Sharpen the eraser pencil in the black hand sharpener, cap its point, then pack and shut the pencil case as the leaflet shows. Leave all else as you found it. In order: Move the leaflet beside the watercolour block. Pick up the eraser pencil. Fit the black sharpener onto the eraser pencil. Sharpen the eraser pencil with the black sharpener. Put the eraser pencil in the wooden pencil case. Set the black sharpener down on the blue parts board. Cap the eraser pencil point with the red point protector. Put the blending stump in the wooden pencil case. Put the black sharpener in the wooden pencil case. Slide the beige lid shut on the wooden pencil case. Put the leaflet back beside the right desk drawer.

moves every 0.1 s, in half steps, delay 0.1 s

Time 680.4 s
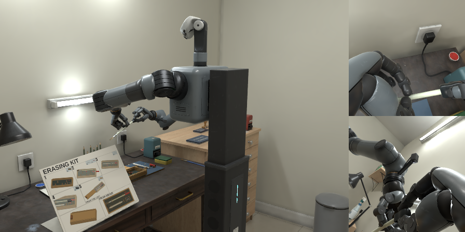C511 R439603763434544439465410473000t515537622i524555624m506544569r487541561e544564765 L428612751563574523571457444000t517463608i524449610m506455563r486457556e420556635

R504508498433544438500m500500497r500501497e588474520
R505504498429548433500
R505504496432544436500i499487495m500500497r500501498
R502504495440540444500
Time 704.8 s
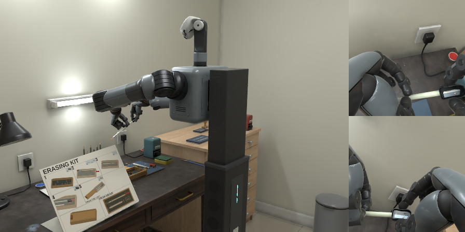C511 R440601761477597511448478582004t517531623i525560625m506544574r487540566e551571762 L429612752563574523571457443000t517463608i524449610m506455563r486457556e420556635

Rt500504499i499494498
Rt501510497i499488496m500500497r500500497
Rt501514496i498484494
Rm500500497r500500497
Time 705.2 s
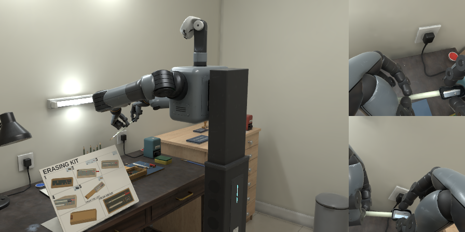C511 R440601761477597511448478582002t517533623i525559625m506544573r487540565e551571762 L429612752563574523571457443000t517463608i524449610m506455563r486457556e420556635

Rt502514495i499485494m500500497r500500497
Rm500500497r500500497
Rm500500497r500500497
Rt503514496m500500497r500500497
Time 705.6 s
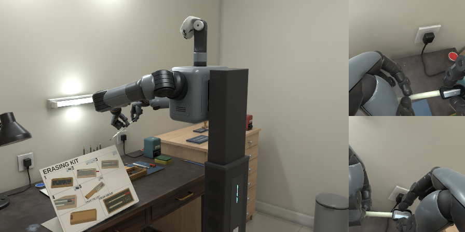C511 R440601761477597511448478583001t516533623i525558624m506544569r487540561e551572762 L429612752563574523571457443000t517463608i524449610m506455563r486457556e420556635

hold
Rm500500497r500501498
hold
hold
R505498502m500501498r500501499
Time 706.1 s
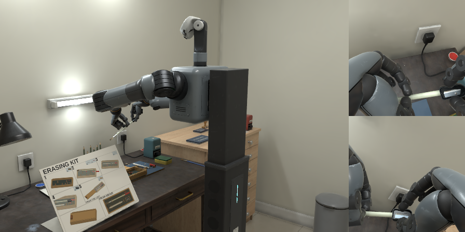C511 R440601761477597511448478583001t516533623i525558624m506544565r487541558e551572762 L429612752563574523571457443000t517463608i524449610m506455563r486457556e420556635

R509494505
R510490509
R514488511
R517488514
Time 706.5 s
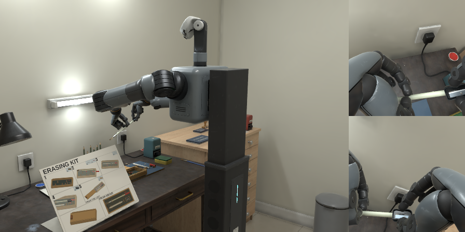C511 R442600762477597511448478582002t516533623i525558624m506545563r487542557e552571763 L429612752563574523571457443000t517463608i524449610m506455563r486457556e420556635

R517486514
R515488513
R511490510
R505494506
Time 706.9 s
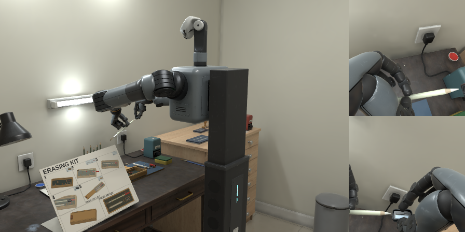C511 R445597765477597511448478582001t516533623i525558624m506545563r487542557e556569764 L429611752563574523571457443000t517463608i524449610m506455563r486457556e420556635

hold
R500500500
Rt505514495r500501500
R502504499 L501502497
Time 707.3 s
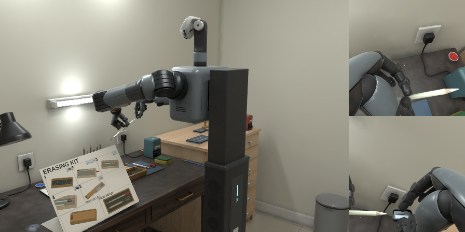C511 R446597766477597511448478583001t516533623i525558624m506545563r487542557e557569764 L429612752563574523571457443000t517463608i524449610m506455563r486457556e420556635

R501524497495500502500 L503510483498498505500
R500550496486498504500 L505522467493496510500
R500574496480496504500e524520489 L507532451492494512500
R502590495476496506500e527524486 L509540441490494517500
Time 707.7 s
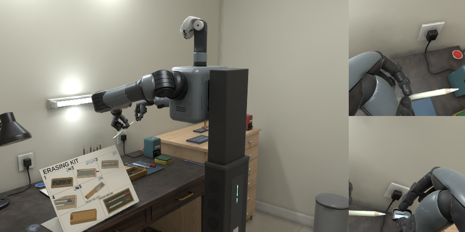C511 R446602765476597506447482583002t517533623i525558624m506545563r486543557e559571763 L429614748560577522573459445000t517463608i524449610m506455563r486457556e420557632

R504596494475496507500e525528482 L509544437490494517500
R501598493473496508500e522530479 L511544436490492517500
R501598493473496508500e517530479 L511546436488492518500
R501598493473496508500e513528479 L510544439488494518500
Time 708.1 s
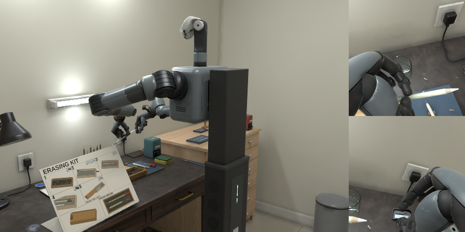C511 R446623763472595487445495584002t517533623i525558624m506545563r486543557e564577759 L430624734548585520581465453000t517463608i524449610m506455563r486457556e419559623

R502598495475498507500e507528477 L510544439490494517500
R502598495475498507500e501528478 L510544439490494517500
R501600493475496507500e495528478 L509546437489492516500
R501596493475496509500e488524479 L509546437489492516500
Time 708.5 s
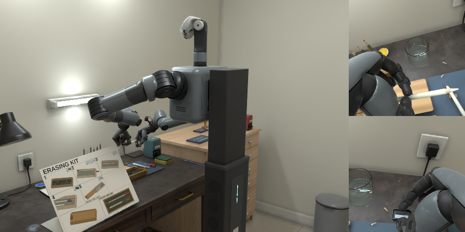C511 R446645761468589467443509582002t517533623i525558624m506545563r486543557e565583755 L432634721535593515588474459000t517463608i524449610m506455563r486457556e420562615

R503582497483498506500 L509546437488494518500
R501564497490500502500 L511544440488494518500
R499544498496500502500 L509536452491494515500
R500528500 L506524464495496509500
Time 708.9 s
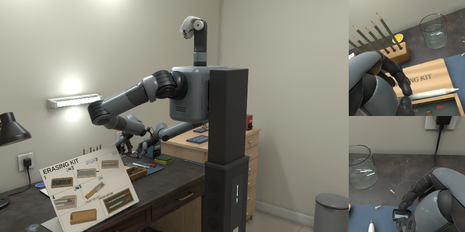C511 R446662759465582455441518579002t517533623i525558624m506545563r486543557e562588751 L433644707521597509593483466000t517463608i524448610m506455563r486457556e422566610

R501512502 L504512480497498503500
R500504500
hold
hold
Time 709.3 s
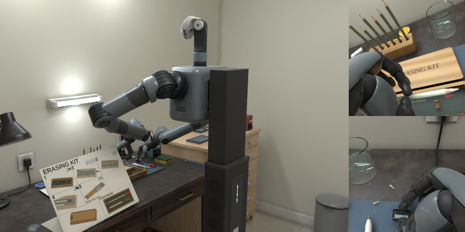C511 R446666759465582455441518578002t517533623i525558624m506545563r486543557e561589749 L434647702517598507594486469000t517463608i524448610m506455563r486457556e423568608

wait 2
R500502500
R500506500
R500510500
R500510500
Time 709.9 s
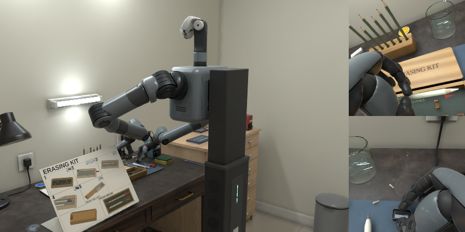C511 R446667759465582455441518579002t517533623i525558624m506545563r486543557e560589749 L434647702517598507594486469000t517463608i524448610m506455563r486457556e423568608

R502510499 L500500500
R502510499
R500512500
R502500499
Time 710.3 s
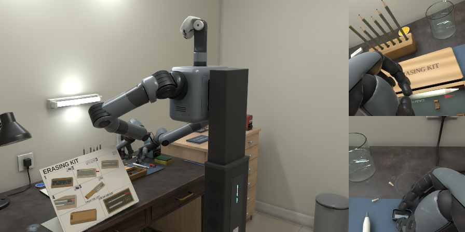C511 R446669759465582455441518579002t517533623i525558624m506545563r486543557e560590748 L434647702517598507594486469000t517463608i524448610m506455563r486457556e423568608

R502498499
hold
hold
hold
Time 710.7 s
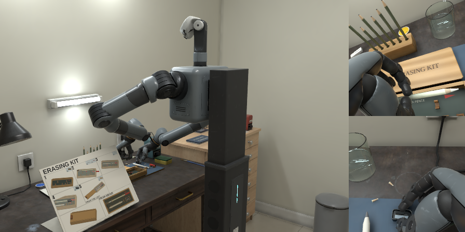C511 R446669759465582455441518579002t517532623i524558624m506545563r486543557e560590748 L434647702517598507594486469000t517463608i524448610m506455563r486457556e423568608

hold
hold
Rt503511497i499489496
Rt501504499i500496499
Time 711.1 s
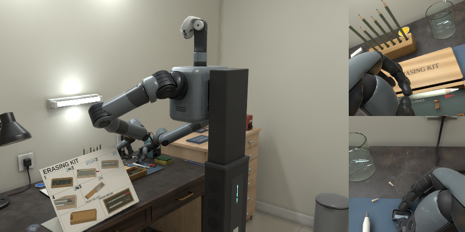C511 R446669759465582455441518579002t517532623i524558624m506545563r486543557e560590748 L434647702517598507594486469000t517463608i524448610m506455563r486457556e423568608

Rt500499500i500501500
Rt500499500i500501500
Rt500498500i500502500
Rt500498500i500502500
